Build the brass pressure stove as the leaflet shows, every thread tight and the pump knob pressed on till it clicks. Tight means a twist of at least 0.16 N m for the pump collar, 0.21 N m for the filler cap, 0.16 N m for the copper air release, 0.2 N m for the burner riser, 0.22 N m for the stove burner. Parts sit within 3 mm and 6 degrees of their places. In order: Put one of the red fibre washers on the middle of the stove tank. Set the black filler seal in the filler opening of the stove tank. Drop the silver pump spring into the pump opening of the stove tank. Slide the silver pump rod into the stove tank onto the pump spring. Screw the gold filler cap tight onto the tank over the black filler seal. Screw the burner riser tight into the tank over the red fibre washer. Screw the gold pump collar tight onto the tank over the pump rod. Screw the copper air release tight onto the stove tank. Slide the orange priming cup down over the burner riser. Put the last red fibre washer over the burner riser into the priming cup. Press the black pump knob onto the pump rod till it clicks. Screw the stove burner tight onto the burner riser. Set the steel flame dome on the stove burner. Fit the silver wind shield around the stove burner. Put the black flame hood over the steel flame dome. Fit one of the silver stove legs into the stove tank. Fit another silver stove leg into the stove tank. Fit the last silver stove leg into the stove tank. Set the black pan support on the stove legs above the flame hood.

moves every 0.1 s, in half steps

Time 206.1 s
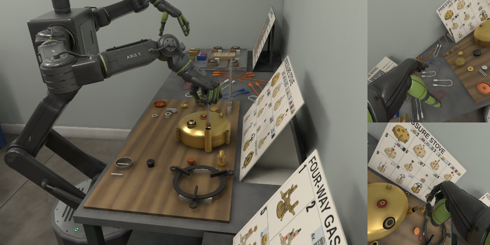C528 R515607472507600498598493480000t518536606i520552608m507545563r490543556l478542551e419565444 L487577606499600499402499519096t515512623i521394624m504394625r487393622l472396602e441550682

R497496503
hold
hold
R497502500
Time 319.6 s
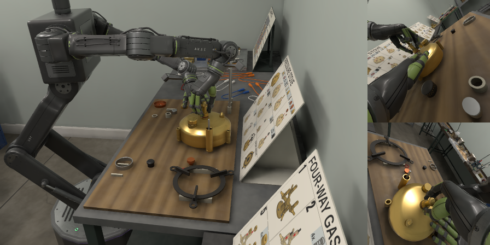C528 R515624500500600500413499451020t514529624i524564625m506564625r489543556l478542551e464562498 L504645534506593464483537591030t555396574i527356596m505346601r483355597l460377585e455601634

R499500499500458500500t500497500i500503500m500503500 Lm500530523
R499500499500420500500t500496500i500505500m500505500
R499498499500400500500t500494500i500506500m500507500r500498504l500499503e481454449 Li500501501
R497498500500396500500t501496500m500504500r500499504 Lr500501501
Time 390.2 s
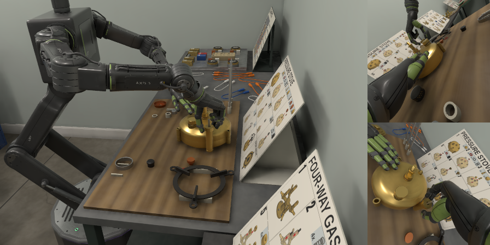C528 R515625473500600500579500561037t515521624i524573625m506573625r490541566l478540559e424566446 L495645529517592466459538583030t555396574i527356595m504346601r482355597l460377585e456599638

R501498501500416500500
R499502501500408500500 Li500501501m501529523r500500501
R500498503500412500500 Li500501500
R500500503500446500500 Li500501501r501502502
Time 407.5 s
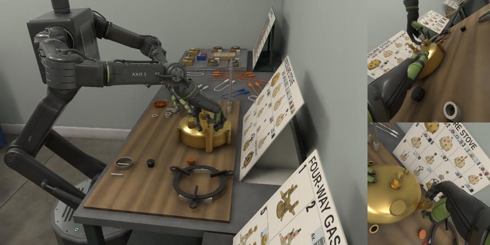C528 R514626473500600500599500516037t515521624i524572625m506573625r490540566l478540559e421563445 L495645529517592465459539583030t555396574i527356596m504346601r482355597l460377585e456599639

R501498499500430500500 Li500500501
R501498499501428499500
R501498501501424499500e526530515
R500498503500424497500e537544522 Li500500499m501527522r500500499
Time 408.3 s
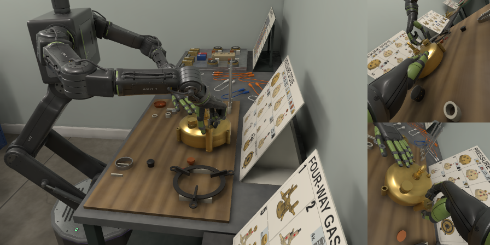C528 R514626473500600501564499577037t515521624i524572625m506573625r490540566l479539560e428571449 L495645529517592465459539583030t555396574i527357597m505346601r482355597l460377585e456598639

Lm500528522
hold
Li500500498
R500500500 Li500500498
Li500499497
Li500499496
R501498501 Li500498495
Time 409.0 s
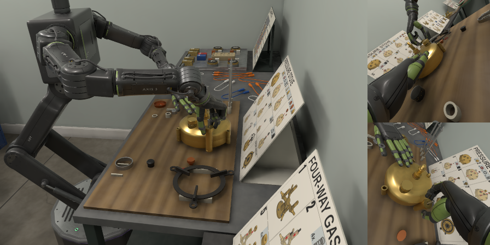C528 R514626472500600501564499577037t515521624i524572625m506573625r490540566l479539560e428571449 L495645529517592465459539583030t555396574i527356596m504346601r482355597l460377585e456598639

Li500498496
Rt500509500i500492500m500491500 Li500501501
Rt500512500i500489500m500489500 Li500502504
R501498501500512500500t500508500i500492500m500492500 Lm500529522
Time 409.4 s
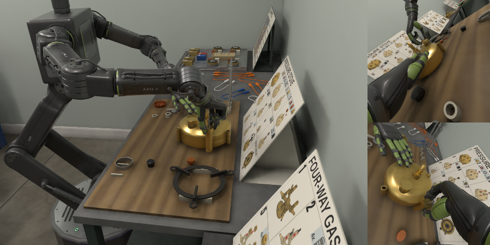C528 R515626472500600501565499576026t515526625i524566626m506566626r490540566l479539560e428571449 L495645529517592465459539583030t555396574i527356596m504346601r482355597l460377585e456598639

R501498501500542500500t501504498i499501499m500501499r500500499l500500499
R500500500499568501500t502514495i499498498m500498497r500500497l500500498
R499498501500576500500t503522492i498493497m499494496l501500497
R499496504501574499500t503520494i499490498m499492497r500500497
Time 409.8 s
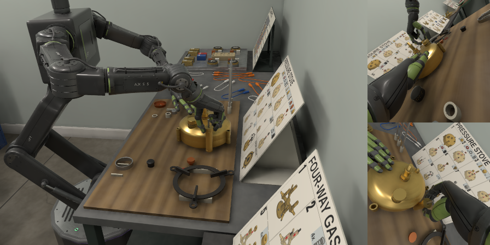C528 R514626472500600500593500538024t514528623i524567625m506566624r490540564l479539557e422569446 L495645529517592465459539583030t555396574i527356597m504346602r482355597l460377585e456598639

R500496506501572499500t503520494i498489497m500491497r500500497l501501497 Lm501528522
R502498504500576500500r500500497
R502498504500580500500m500492498r500500497l500500498
R503496503499582499500t505520494r500500497l500500498
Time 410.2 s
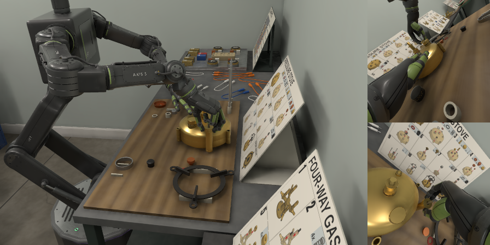C528 R514626473501600500598500482023t513528623i523567625m506566624r490540560l479539554e421568445 L495645529517592465459539583030t555396574i527356597m504346601r482355597l460377585e456598639

R503496503499590501500 Lm501527522
R503498503499602501500r500501497l500501498
R503498503500610500500
R503496503500612500500
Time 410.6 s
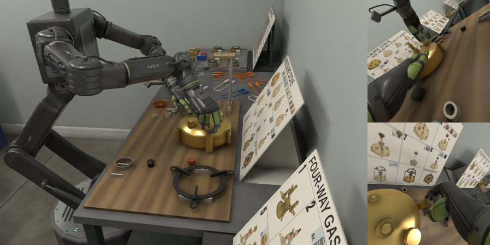C528 R515626474501600501560500420023t513527624i523566625m506565624r490541557l479540552e432570452 L495645529517592466459538583030t555396574i527356596m504346601r482354597l460377585e456598639

R503498503499612501500r499501499l500501499e583506569
R503498503499612501500 Lm501528523
R501496501499610501500 Li500501502
R501498501500610503500t506521494i499491498r500502499e569506585 Lm501529523r500501501
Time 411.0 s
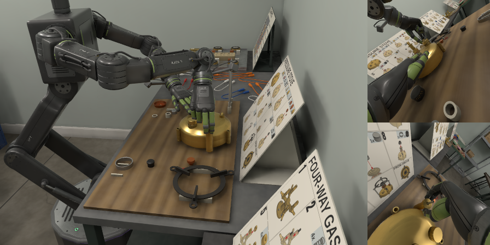C528 R516626474501600500493500400023t513527624i523566625m506565625r490542556l478541551e447572466 L495645529517592466459538583030t555396574i527356596m504346601r482354597l460377585e456599638

R500498500500604503500 Li500501501
R500498500500594503500e552490583 Li499504504m500529523
R500498500500578503500e543478578 Li499501501r500501501
R500496500499542501500 Lm500529522
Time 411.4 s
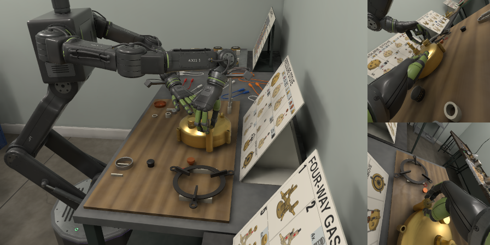C528 R517626474500600499429499430023t513528624i523567625m506566625r490543556l478541551e458570483 L495645529517592465459539583029t555396574i527357598m504346602r482355597l460377585e456598638

R499496499500514500500 Li500500499
Ri499489497 Li500500499
Li500500498
R500498500500500500500 Li500500498m501528521
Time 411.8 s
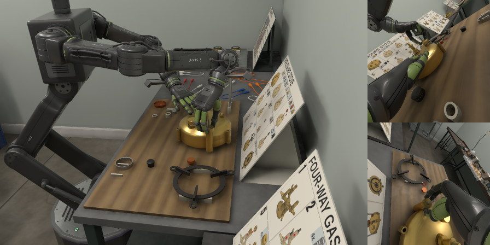C528 R517626474500600499427499431023t513528624i524567625m506566625r490543556l478541551e459570485 L495645529517592465459539583029t555396574i527357598m504347602r482355598l460377585e456598638

Li500500497
hold
R499498499 Li500501499
Rt505514496i498492498m500494498 Li500498496
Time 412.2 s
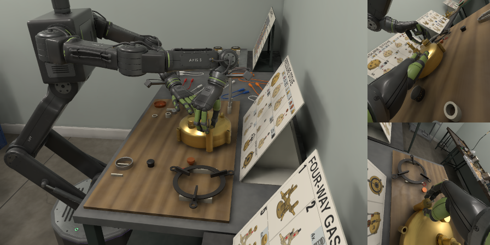C528 R517626474500600499427499431023t513528624i524567625m506566625r490543556l478541551e459570485 L495645529517592466459538583029t555396574i527357596m505346601r482355597l460377585e456598638

R499498499501494501500t501504499i500498499m500498499 Li500499500
R497498497501482501500t500499500i500501500m500501500 Li500499501
R498498496501452501500t500497500i500503500m500503500 Li500500502
R499498499501422501500t500495500i500505500m500505500 Li500501502
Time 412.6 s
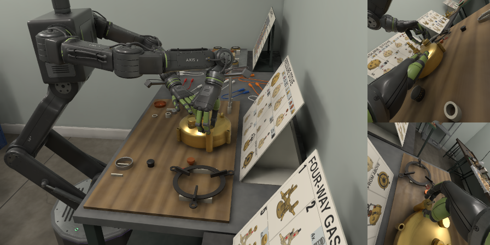C528 R517626473500600499447499415029t513525624i524569625m506568625r490543556l478541551e457569479 L495645529517592465459539583030t555396574i527356596m505346601r482355597l460377585e456598638

R497498500501406501500t501495500m500506500r500499502l501498503
R497498500501400501500t502496500m501504500r500498506l500498505e450480426
R499498501501400501500r500499504 Lm500528522
R497500503500400500500r500499506
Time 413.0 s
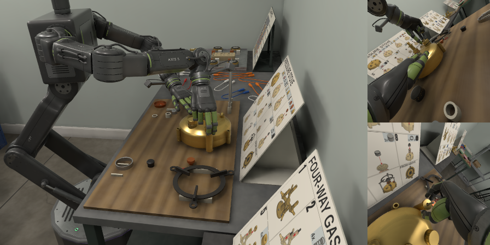C528 R516626473500600499508499400038t515520624i524572625m506573625r490541560l478539555e446566463 L495645529517592465459539582030t555396574i527356596m505346601r482355597l460377585e456599639

R499500501500400500500r500499505l501500502
R499500501500400500500r500498503e431492442
R499498501501400499500r500500502l501500502
R500498503503400500500r500500501l500500502
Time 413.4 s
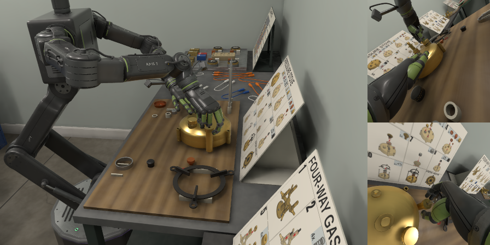C528 R515626474500600499580499440038t515520624i524573625m507573625r490540565l479539558e431565451 L495645529517592465459539583030t555396574i527356596m504346601r482355597l460377585e456598639

R499498501501404501500
R500498500501410499500e456492474 Lm500527522
R500498500501418499500
R503496500501426499500 Li500501501
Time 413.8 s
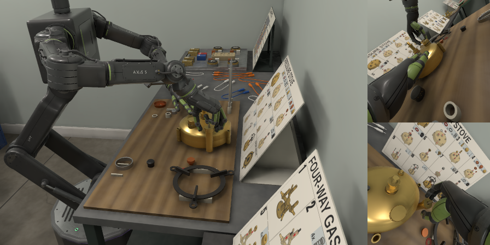C528 R514626473500600499600500501038t515520624i524573625m507573625r490540566l478539559e422564445 L495645529517592466459538583030t555396574i527356596m504346601r482355597l460377585e456598639

R503498500501430499500
R501498499500430500500
R500498500500430500500
R500500503500430500500e528526514
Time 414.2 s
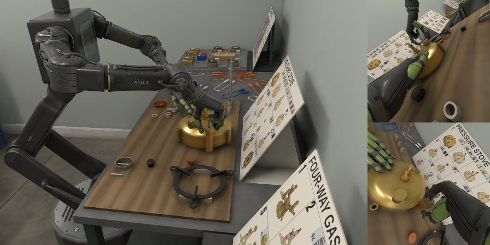C528 R514626473500600500587500550038t515520624i524573625m507573625r490540566l478539559e422566446 L495645529517592466459538583030t555396574i527356596m504346601r482355597l460377585e456598639

R501500501500420500500e540540525 Lm500528522
R499500501500410500500 Lr500501502
R499498501501432499500
R500498503500470500500 Li501501502r500501501
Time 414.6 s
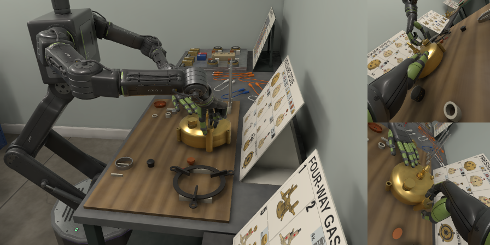C528 R515626472501600501550499586038t515520624i524573625m507573625r490540566l478539559e432572452 L495645529517592465459539583030t555396574i527356596m504346601r482355597l460377585e456599639

Lm500528522
R499498501500500500500
Li500501500m500528522
Rt500502500i500499500m500498500 Li500501501
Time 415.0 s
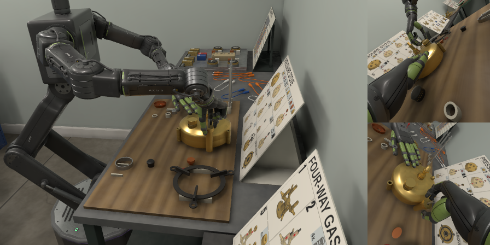C528 R515626472501600501550499587038t515520624i524573625m507573625r490540566l478539559e433572452 L495645529517592465459539583029t555396574i527357598m504347602r482356599l460377585e456599639

Rt500511500i500489500m500489500 Li500501501
Rm500489500 Li500500499r500499499
Ri499493500m500493500 Lr500499498
Rt501509498i499498499m499497498r500500499
Rt502522492i498492496m499491495r500500497l501500498 Li500500498r500500498
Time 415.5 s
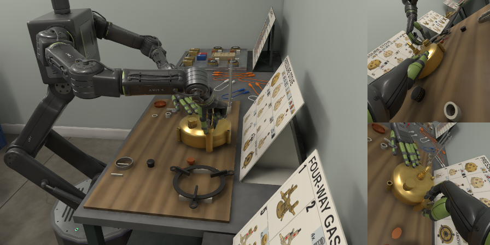C528 R515626473501600501550499587026t515525625i524565626m507566626r490540566l478539559e433572452 L495645529517592465459539582029t555396574i527357598m504347602r482356598l460377585e456599639

Rt503532487i498486495m499486493 Lr500499497
R501498501499528501500r500500497l501501497 Li499500497r500499497
R501498501499566501500t503531488i497484495m500484493r500500497 Li500499496r500498496
R500498500499582499500r500500497l500500498 Li500498496r500498495
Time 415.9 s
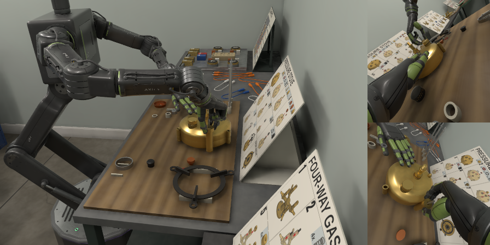C528 R515626472499600500562500579023t516528624i525565625m506566625r490540562l479540556e428571449 L495645529517592465459539582029t555396574i527357597m504347602r482355597l460377585e456599639

R500498500500578497500t501523492i498488497m500488496r500500497l500500498 Li500500499r500500499
R500498500501574499500t502527490i498487496m499486495l500500498 Li500502503r500501502
R500498500500574500500t502530488i498485495m499485494r500501497l500501498
R500498500500574500500t503531487i497484494m499484493l500501498 Li500502503r500501503
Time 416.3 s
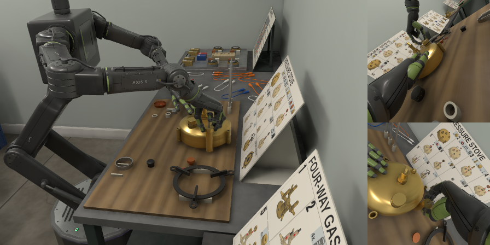C528 R514626473500600500597500526023t515528624i524565625m506566625r490540559l479540553e421569445 L495645529517592465459539583029t555396574i527357596m504346601r482355596l460377585e456599639

R501498499500576500500l500501498 Li500500501r500500501
R501498499500582500500i497485495r500501499
R501498499500588500500l500501499 Li500501502
R501498499500594500500 Li500500501
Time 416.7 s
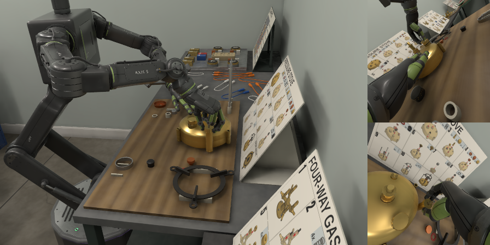C528 R515626474501600500595500467023t515528624i524565625m505566625r490541557l478541551e424569446 L495645529517592465459539583029t555396574i527357597m504346602r482355597l460377585e456599639

R501498499500598500500t502528489i498486495m500485494r499501499e562500536
R500498497499600501500 Li500499499
R500498497499596501500t507531488i497485495m500484493r500501499 Li500501500
R499498499499574501500t510531488 Li500503503
